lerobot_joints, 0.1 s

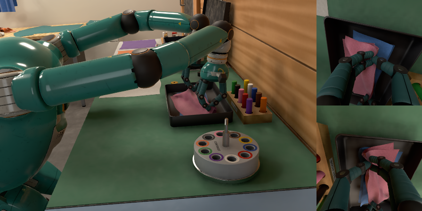R joints 126 36 -73 48 97 -103 -143, 637 -85 40, -14 -1 -99, -99 -6 14, 0, tips 0 -5 143, 12 7 145, -12 7 145. L joints 134 43 -93 59 -66 92 47, 619 91 43, -13 -1 -99, 99 6 -13, 0, tips 0 13 142, 12 2 141, -12 4 144. Torso joints 299. Base. Camera 395 -927 433, 8 91 -40, 99 -12 -7
{"right_j1.pos": 125.6, "right_j2.pos": 35.9, "right_j3.pos": -73.3, "right_j4.pos": 48.0, "right_j5.pos": 97.2, "right_j6.pos": -103.0, "right_j7.pos": -142.5, "right_grip.pos": 0, "right_thumb_x.pos": 0.0, "right_thumb_y.pos": -4.6, "right_thumb_z.pos": 142.7, "right_index_x.pos": 11.5, "right_index_y.pos": 7.2, "right_index_z.pos": 144.6, "right_middle_x.pos": -11.5, "right_middle_y.pos": 7.0, "right_middle_z.pos": 144.8, "left_j1.pos": 133.7, "left_j2.pos": 42.8, "left_j3.pos": -93.1, "left_j4.pos": 59.4, "left_j5.pos": -65.7, "left_j6.pos": 92.2, "left_j7.pos": 47.3, "left_grip.pos": 0, "left_thumb_x.pos": 0.0, "left_thumb_y.pos": 12.7, "left_thumb_z.pos": 142.3, "left_index_x.pos": 11.5, "left_index_y.pos": 2.1, "left_index_z.pos": 141.3, "left_middle_x.pos": -11.5, "left_middle_y.pos": 3.7, "left_middle_z.pos": 144.0, "t1.pos": 298.5, "forward.pos": 0.0, "left.pos": 0.0, "turn_left.pos": 0.0}

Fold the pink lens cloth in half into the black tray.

{"right_j1.pos": 125.3, "right_j2.pos": 35.2, "right_j3.pos": -73.4, "right_j4.pos": 46.8, "right_j5.pos": 96.7, "right_j6.pos": -102.5, "right_j7.pos": -143.3, "right_grip.pos": 0, "right_thumb_x.pos": 0.0, "right_thumb_y.pos": 17.2, "right_thumb_z.pos": 128.7, "right_index_x.pos": 11.5, "right_index_y.pos": -11.0, "right_index_z.pos": 135.5, "right_middle_x.pos": -11.5, "right_middle_y.pos": -11.5, "right_middle_z.pos": 134.8, "left_j1.pos": 133.2, "left_j2.pos": 42.4, "left_j3.pos": -93.1, "left_j4.pos": 58.8, "left_j5.pos": -66.0, "left_j6.pos": 91.8, "left_j7.pos": 46.9, "left_grip.pos": 0, "left_thumb_x.pos": 0.0, "left_thumb_y.pos": -7.8, "left_thumb_z.pos": 130.9, "left_index_x.pos": 11.5, "left_index_y.pos": 11.6, "left_index_z.pos": 136.0, "left_middle_x.pos": -11.5, "left_middle_y.pos": 21.7, "left_middle_z.pos": 132.9, "t1.pos": 298.5, "forward.pos": 0.1, "left.pos": 0.0, "turn_left.pos": 0.0}
